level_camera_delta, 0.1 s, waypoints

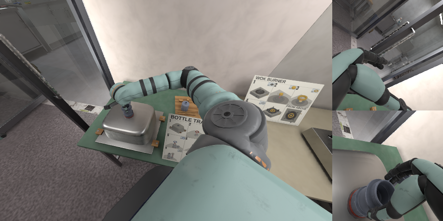R -215 490 420, 0 100 0, -39 0 92, 59, tips 13 3 104, 18 74 105, 4 75 105. L -435 277 135, 32 -10 94, 90 -27 -33, 81, tips 13 10 103, 18 -89 104, 3 -89 105. Base. Head -46 49. Camera 708, 3 78 63, 100 -4 0

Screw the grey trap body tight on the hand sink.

R502500500500421501499t500501500i500500500m500500500 L501500500500500500500 B500500501 E504498
